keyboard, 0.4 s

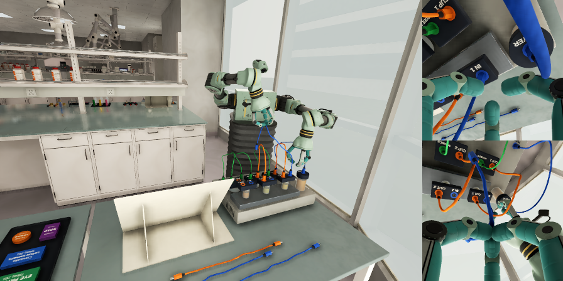R 275 246 960, 41 91 9, 89 -42 19, 0, tips 0 -9 133, 6 4 133, -6 3 133. L 443 438 930, -13 99 -4, 95 14 29, 23, tips 0 20 133, 17 -10 132, -17 -10 133. Base. Camera 658, 1 33 94, 100 -4 0

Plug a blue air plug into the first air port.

R> d13 r2 w9 z13 L> d4 r79 w6 k1 j4 x1
